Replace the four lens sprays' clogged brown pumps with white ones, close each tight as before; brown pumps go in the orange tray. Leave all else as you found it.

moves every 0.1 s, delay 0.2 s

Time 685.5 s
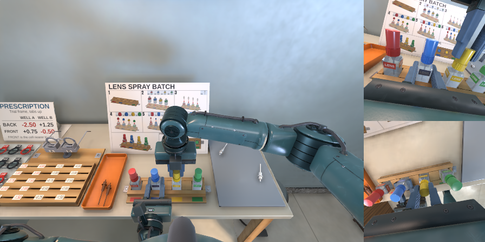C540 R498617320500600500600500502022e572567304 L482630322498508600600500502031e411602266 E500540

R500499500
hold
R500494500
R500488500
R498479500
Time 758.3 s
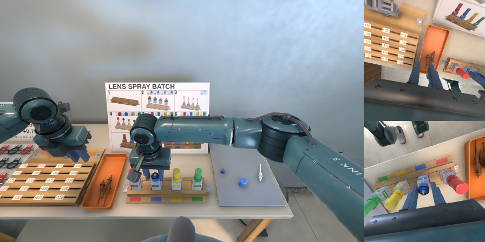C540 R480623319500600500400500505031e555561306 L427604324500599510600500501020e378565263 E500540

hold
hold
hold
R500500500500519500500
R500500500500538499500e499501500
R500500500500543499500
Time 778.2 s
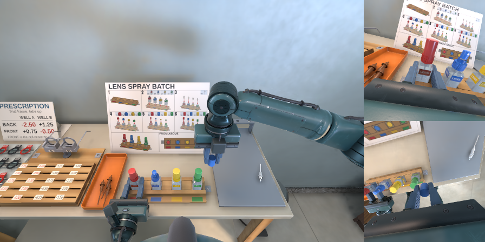C540 R514603321501600500600499501022e590559301 L464630322499508600600500501031e396597253 E500540

R437500498
R441501498
R452506498
R466512499
R482516500
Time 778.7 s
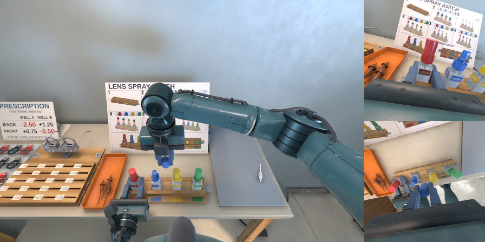C540 R483605320501600500600499501022e559560307 L464630322499508600600500501031e396597253 E500540

R494515500e496503499
R499509500
hold
hold
hold
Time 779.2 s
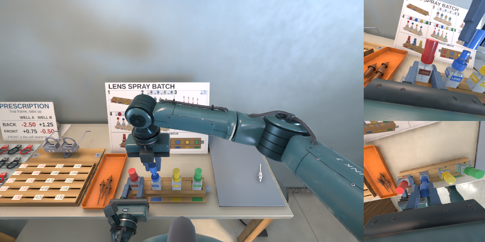C540 R480610320500600500600500501022e555561306 L464630322499508600600500501031e396597253 E500540

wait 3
R500502500
R501504500
R501507500
R500509500
R499510500
R499510500
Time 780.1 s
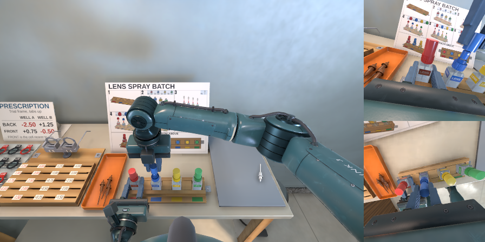C540 R480612320500600500600500501022e555563306 L464630322499508600600500501031e396597253 E500540

R500509500
R500508500
hold
R500501500
hold
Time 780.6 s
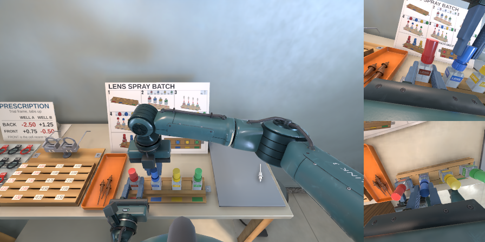C540 R480617320500600500600500501022e555565305 L464630322499508600600500501031e396597253 E500540

hold
R500502500
R500504500
R500505500
R501506500
R501507500
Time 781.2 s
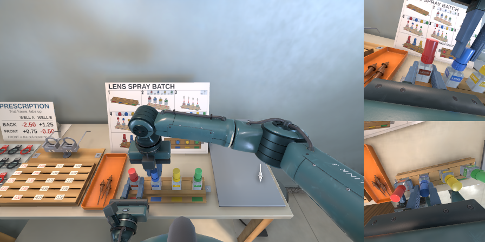C540 R480617320500600501600500502022e555565305 L464630323499508600600500501031e396597253 E500540

hold
hold
R500503500
R500501500500500500512
R501500500
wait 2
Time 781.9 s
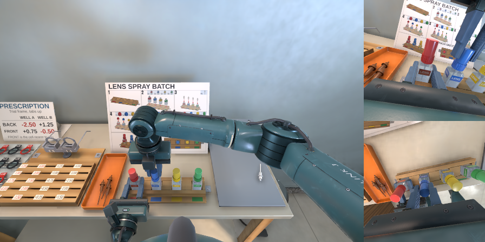C540 R480618320500600500600500502034e555565305 L464630322499508600600500501031e396597253 E500540

R499499500
R499494500
R500488500
R498479500
R495473500500500500503
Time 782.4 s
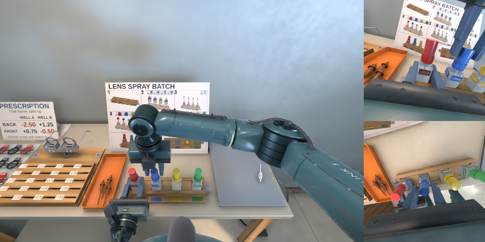C540 R480615320500600500600500502034e555564305 L464630322499508600600500501031e396597253 E500540

R487477500
R479486500
R470495499
R467501499
R474503499500500500500
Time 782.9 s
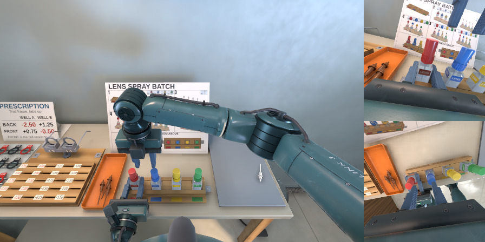C540 R471605320500600500600500502037e546559305 L464630322499508600600500501031e396597253 E500540

R484502499
R493501500
hold
hold
hold
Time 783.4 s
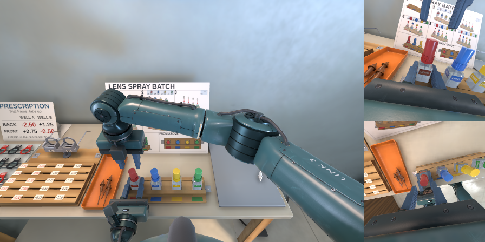C540 R463606319500600500600500502037e537558303 L464630322499508600600500501031e396597253 E500540

hold
R500505500
R499512501e499503499
R499520501e500506498
R499523501e499510497
R500521501e500510497
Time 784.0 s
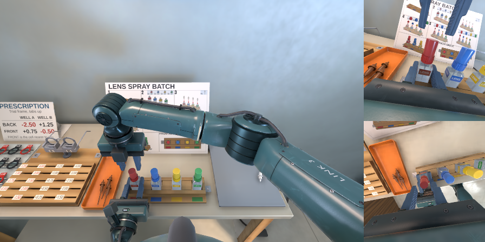C540 R463612320500600500600500502037e537560303 L464630322499508600600500501031e396597253 E500540

R500514500e500506498
R500507500
hold
hold
R500499500500500500476
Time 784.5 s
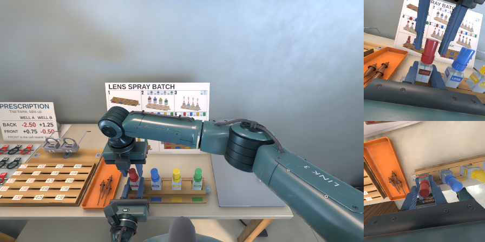C540 R463618320500600500600500502037e537563302 L464630322499508600600500501031e396597253 E500540

hold
hold
hold
hold
hold
hold
